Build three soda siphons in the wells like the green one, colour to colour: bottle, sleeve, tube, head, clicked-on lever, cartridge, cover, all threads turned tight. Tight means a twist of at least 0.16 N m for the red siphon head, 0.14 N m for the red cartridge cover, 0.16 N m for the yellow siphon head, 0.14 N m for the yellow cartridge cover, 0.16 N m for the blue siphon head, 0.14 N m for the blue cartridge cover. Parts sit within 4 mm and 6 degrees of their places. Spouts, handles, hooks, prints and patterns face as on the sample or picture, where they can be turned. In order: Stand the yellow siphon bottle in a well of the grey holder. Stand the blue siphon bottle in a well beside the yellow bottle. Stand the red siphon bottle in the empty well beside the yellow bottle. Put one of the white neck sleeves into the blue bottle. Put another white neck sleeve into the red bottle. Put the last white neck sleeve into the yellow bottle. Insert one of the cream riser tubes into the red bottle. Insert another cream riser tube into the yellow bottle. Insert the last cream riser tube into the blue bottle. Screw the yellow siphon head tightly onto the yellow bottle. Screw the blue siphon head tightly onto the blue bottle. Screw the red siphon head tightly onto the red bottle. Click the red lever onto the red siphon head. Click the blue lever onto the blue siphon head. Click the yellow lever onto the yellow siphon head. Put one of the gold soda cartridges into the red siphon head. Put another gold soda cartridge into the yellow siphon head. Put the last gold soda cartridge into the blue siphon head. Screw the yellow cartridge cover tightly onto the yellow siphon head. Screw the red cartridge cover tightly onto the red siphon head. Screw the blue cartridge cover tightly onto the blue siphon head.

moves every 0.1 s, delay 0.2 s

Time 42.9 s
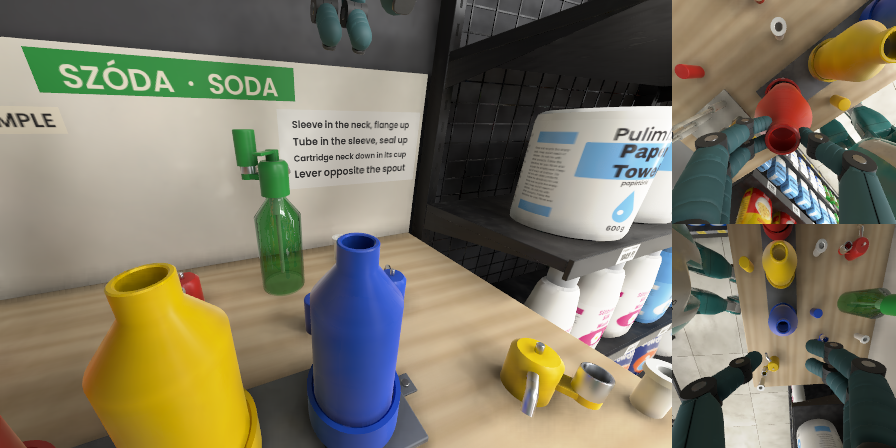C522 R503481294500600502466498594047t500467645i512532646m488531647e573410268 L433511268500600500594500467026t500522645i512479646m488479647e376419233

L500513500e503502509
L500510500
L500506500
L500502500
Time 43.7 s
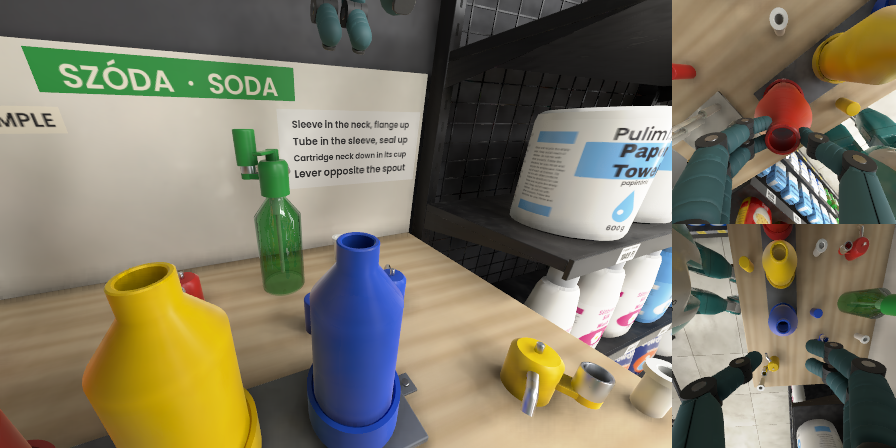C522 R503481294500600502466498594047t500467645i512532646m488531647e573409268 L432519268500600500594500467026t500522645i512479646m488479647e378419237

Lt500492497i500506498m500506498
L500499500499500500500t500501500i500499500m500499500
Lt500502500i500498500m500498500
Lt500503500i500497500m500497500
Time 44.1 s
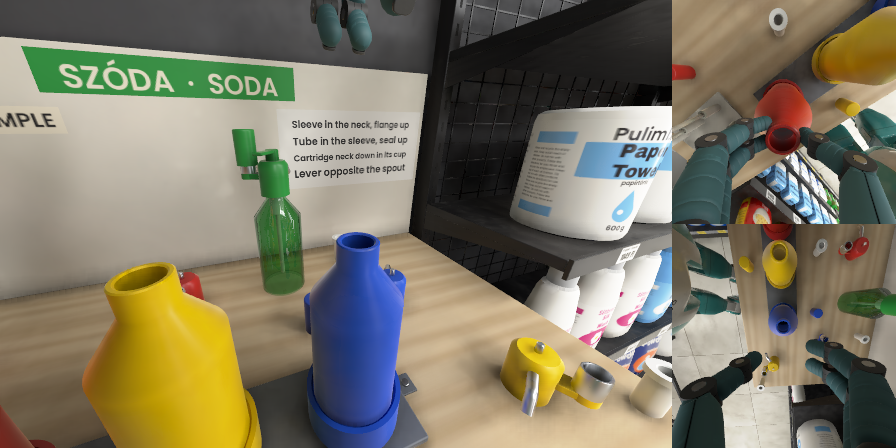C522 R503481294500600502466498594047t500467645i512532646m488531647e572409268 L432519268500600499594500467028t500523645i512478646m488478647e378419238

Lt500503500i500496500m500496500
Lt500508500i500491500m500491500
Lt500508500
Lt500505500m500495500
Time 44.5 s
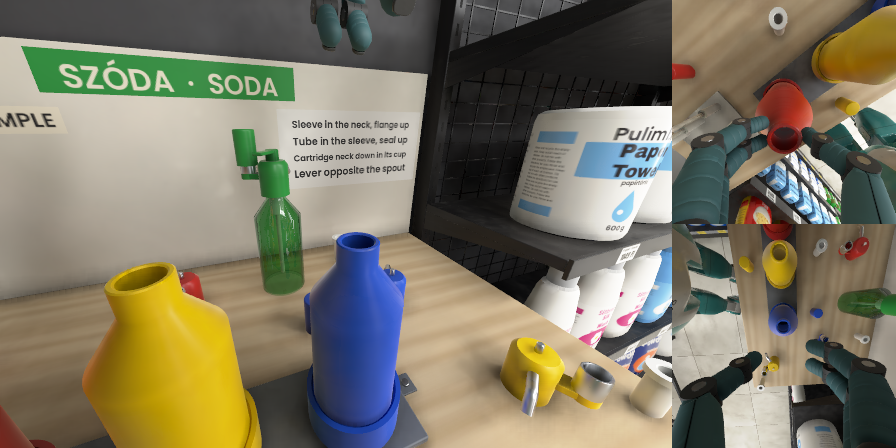C522 R503481294500600502466498594047t500467645i512532646m488531647e572410268 L432519268500600499594499467038t500528645i512474647m488473647e378419238

hold
hold
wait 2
R509504500 L500490499
R520509500 L500479500501500500500
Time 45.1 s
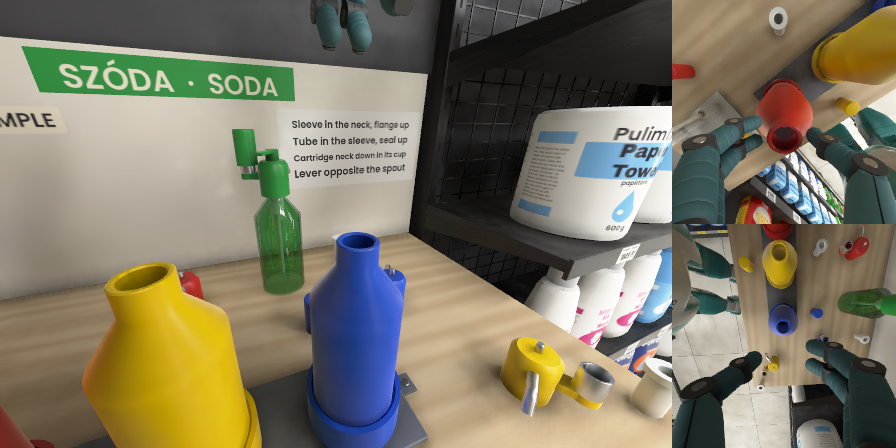C522 R503481294500600502466498594047t500467645i512532646m488531647e572410268 L432519268500600499594499467048t500533645i512468647m488468647e378419238

R534519499 L500472505
R543527499e537510493 L499469514e492506491
R549534500e540513491 L497465528e494511501
R550536500e540517490 L494463539e498509509
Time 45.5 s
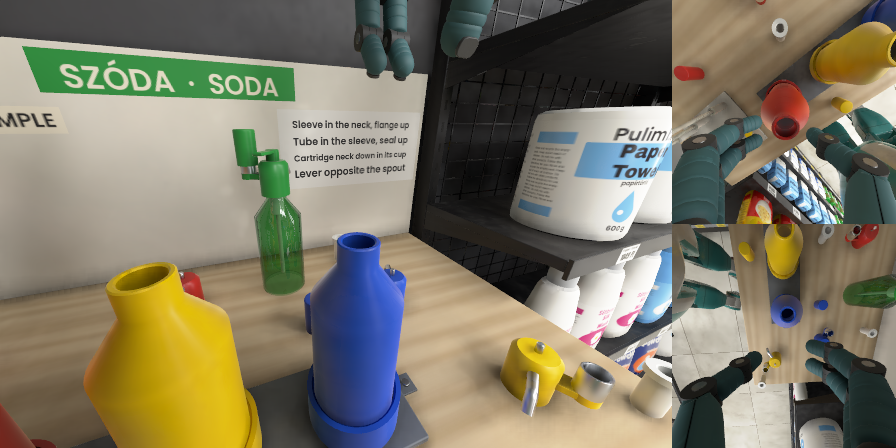C522 R516488294500600502466498594047t500467645i512532646m488532647e584413266 L432508271500600500594500467048t500533645i512468647m488468647e375420232

R551538500499500500500e540521490 L494463545e504504516
R550536500e538521487 L495462547e512495519
R551538499e536522485 L495464546
R551538499 L495466544500500501500
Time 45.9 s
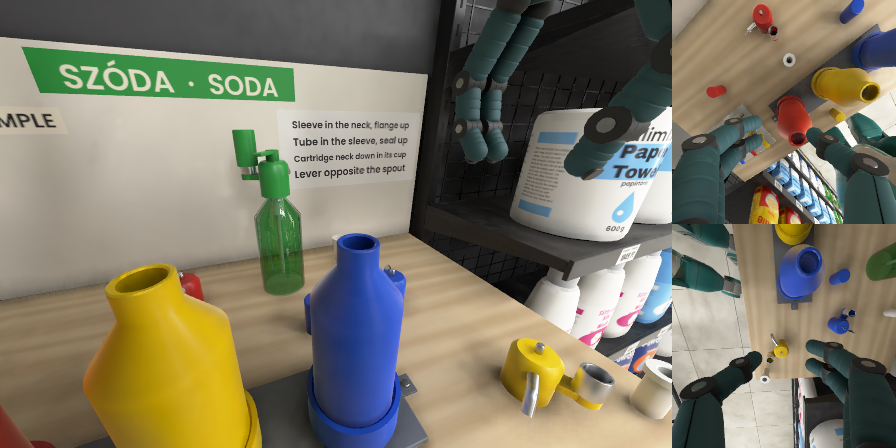C522 R537504293499600501466498594047t500467645i512532646m488532647e602421261 L430492289501600500594499467048t500533645i512468647m488468647e376422237

R549537500 L495475536
R550539500 L496485528
R549538500 L497494516
R549538499500501499500e521519482 L499499507
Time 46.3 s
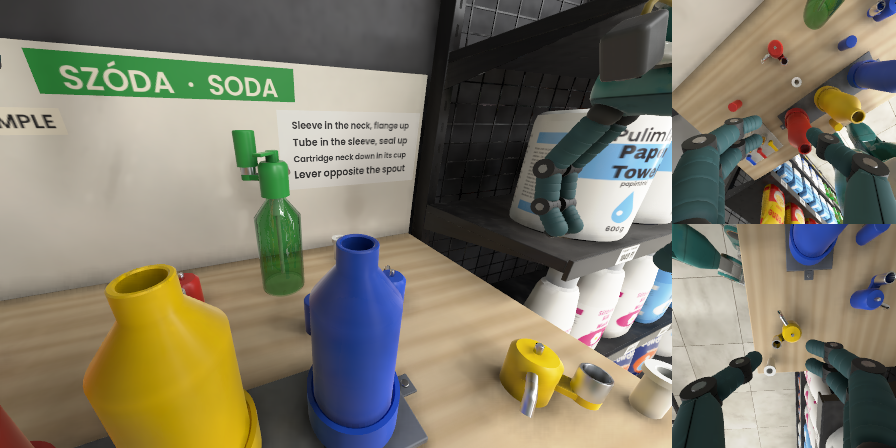C522 R562523293499600501465499594047t500467645i512532646m488532647e616432253 L428481305500600499594500467048t500533645i512468647m488468647e383418245

R548538499e516515484
R545537500500500500500
R537531501500500500500
R526526499
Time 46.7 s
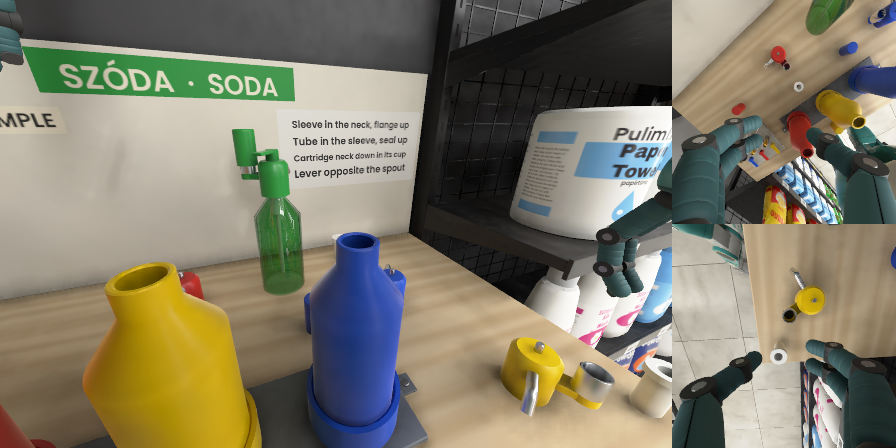C522 R580537292500600501466499594047t500467645i512532646m488532647e624439246 L428480306500600500594500467048t500533645i512468647m488468647e384418246

R514515500e504510498
R505506501e505507496
R501501501
hold
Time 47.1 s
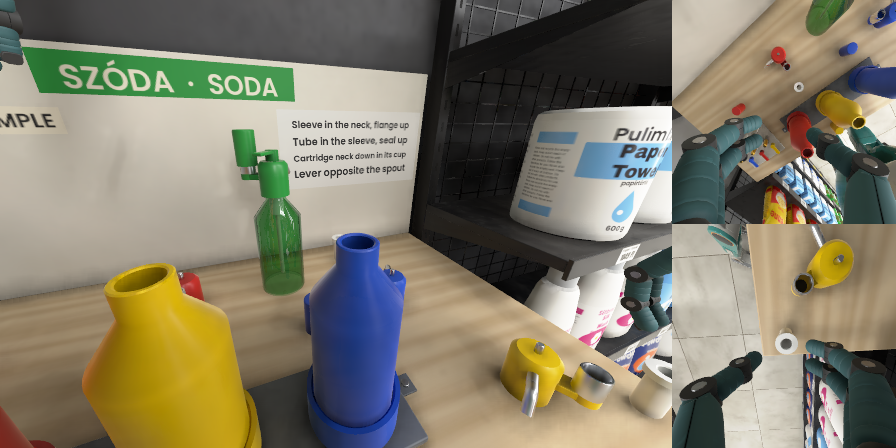C522 R587544292500600500466500594047t500467645i512532646m488532647e626443245 L428481306500600499594500467048t500533645i512468647m488468647e384418246

hold
hold
R500511501
R501521501
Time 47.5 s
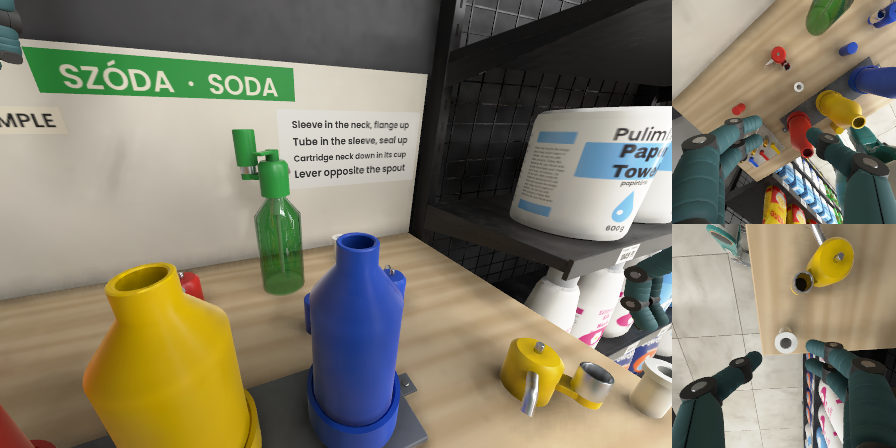C522 R587544292500600500466500594047t500467645i512532646m488532647e626443244 L428481306500600500594500467048t500533645i512468647m488468647e384418246

R501527501
R500527501t500504500i500496500m500496500
R500519500t500508500i500493500m500493500
R500508500t500504500i500497500m500497500
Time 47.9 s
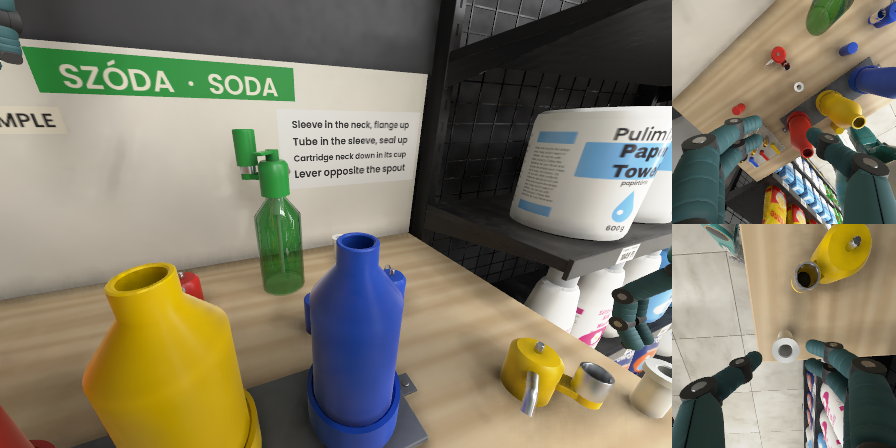C522 R587555293500600500466500594046t500468645i512531646m488531647e625447250 L428481306500600500594500467048t500533645i512468647m488468647e384418246

Rt500502500i500498500m500497500
R500501500t500505500i500495500m500495500
Ri500495500
R500500500m500495500
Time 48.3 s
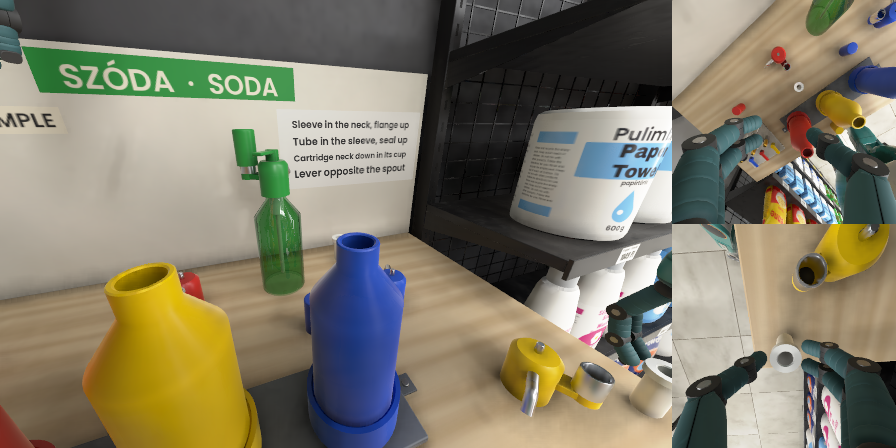C522 R587557293500600500466500594035t500473645i512526646m488526647e624448251 L428480306500600500594500467048t500533645i512468647m488468647e384418246

hold
Rt500506498i500496499m500496499
Rt500510497i500494498m500493498
Rt500508497m500494498
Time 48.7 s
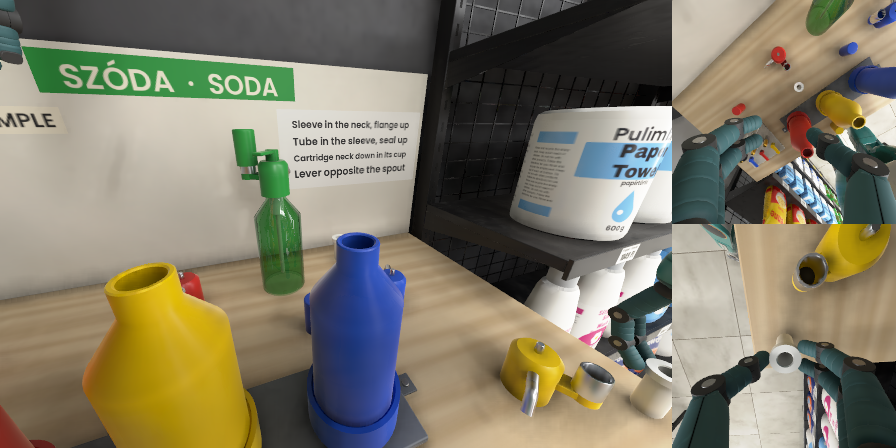C522 R587557293500600500466500594028t500477645i512523646m488522647e624448251 L428480306500600500594500467048t500533645i512468647m488468647e384418246

R500498500t500508498i500494499m500493498
R500490500i500494499
R499481500
R493473500500501500500e501487492
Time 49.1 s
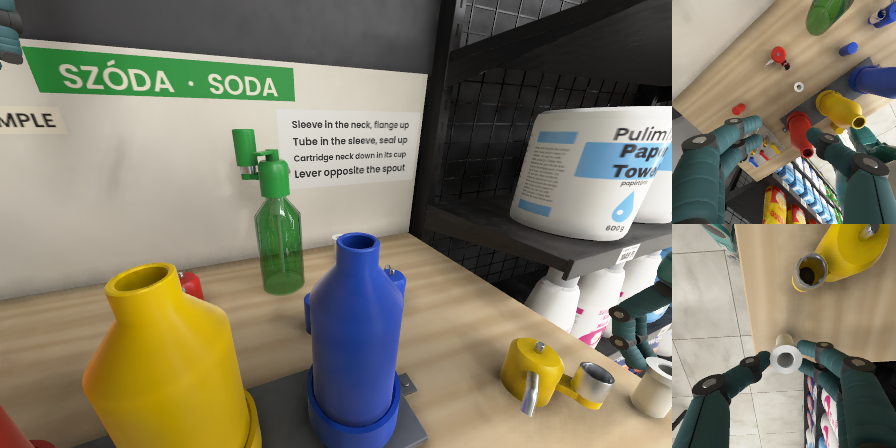C522 R587555293500600500466500594026t500478645i512522646m488522647e625448250 L428481306500600500594500467048t500533645i512468647m488468647e384418246

R484468500500502500500e498486496
R474466500499503500500t500506498i500495498m500494498e495485501
R466467499499504500500t500505499i500496499m500495499
R461468500500505500500
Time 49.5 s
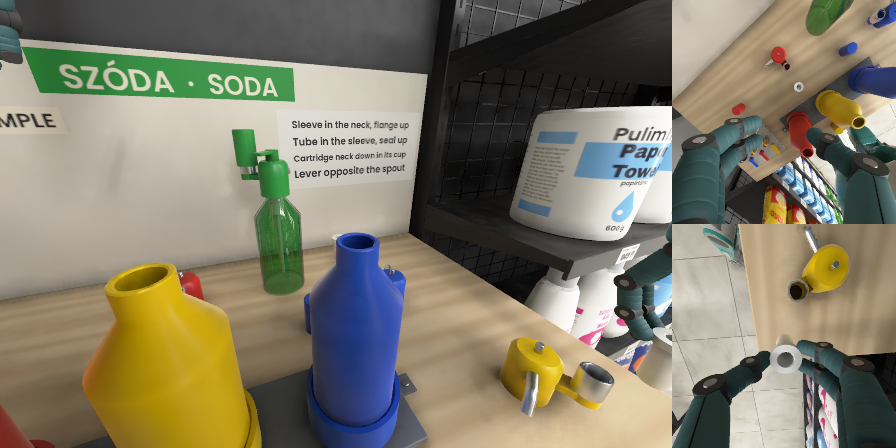C522 R581543293500600500468500595026t500478645i512522646m488522647e624442248 L428481306500600499594500467048t500533645i512468647m488468647e384418246

R459471499499505500500
R459472501499505500500i500497499m500496499
R458473500500505500500t500504498e479483519
R458473500500505500500t500504499i500498500m500497499
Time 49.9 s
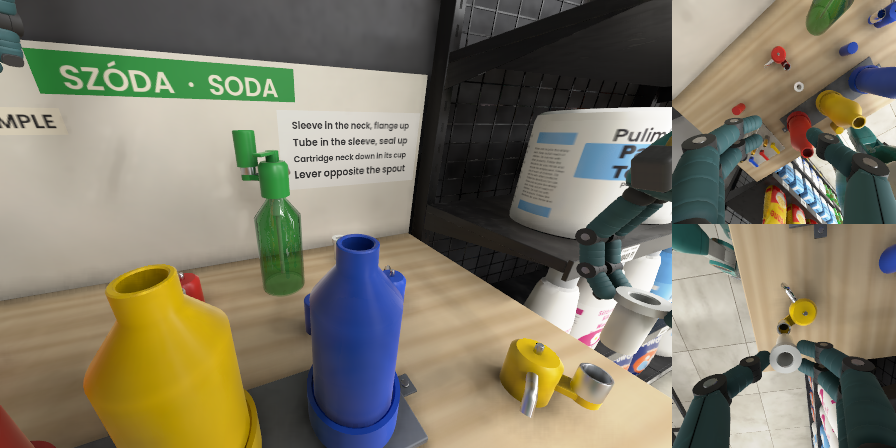C522 R564530293500600500476500597027t500478646i512522646m488522647e618437254 L428481306500600499594500467048t500533645i512468647m488468647e384418246

R457473500499505500500t500503499
R457473501500505501500t500505499i500497500m500496499
R457474500500505501500i500496499
R457474500500505500500m500495499e469483516
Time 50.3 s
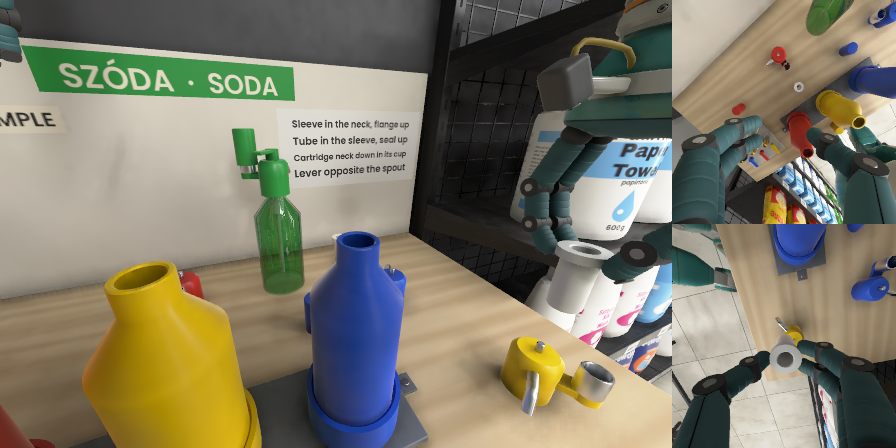C522 R545517293500600500483500599027t500478646i512522647m488522647e607430262 L428480306500600500594500467048t500533645i512468647m488468647e384418246

R457475500499505500500e465482515
R457475501500505500500t500504499i500497499m500496499
R457475500500505500500i500498499m500497499
R457476500500505500500t500503499m500498499
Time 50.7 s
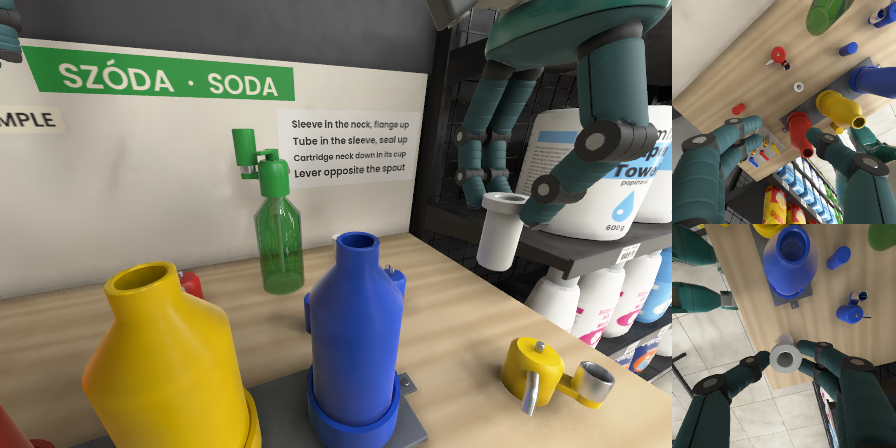C522 R527506294500600500491500600027t500478646i512522647m488522647e593423269 L428480306500600500594500467048t500533645i512468647m488468647e384418246

R458477500500505501500
R464483500500504501500e470490505
R472489500500504500500t500505498i500497499m500496499e475493504
R484495500t500507498i500496499m500494499e485496502
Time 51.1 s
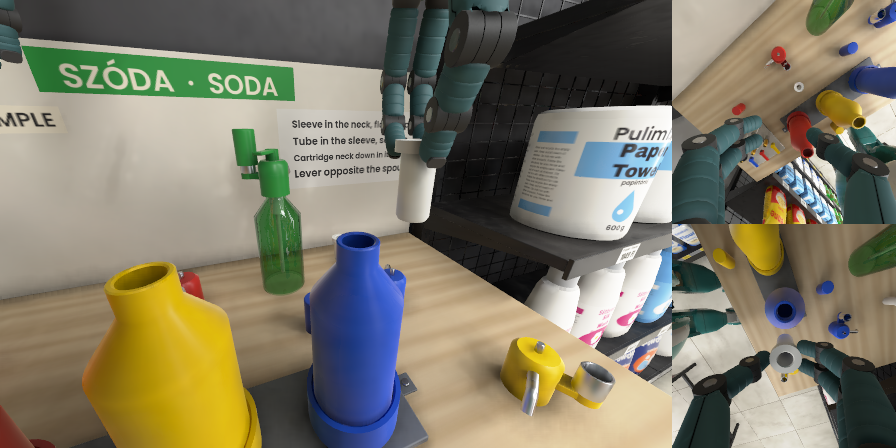C522 R509497294500600500498500600027t500478646i512522646m488522646e578418273 L428480306500600500594500467048t500533645i512468647m488468647e384418246

R494499501i500495499
R499500501500500501500t500508498i500494499m500493499
R501501500t500507498
Rt500506498i500495499m500494498
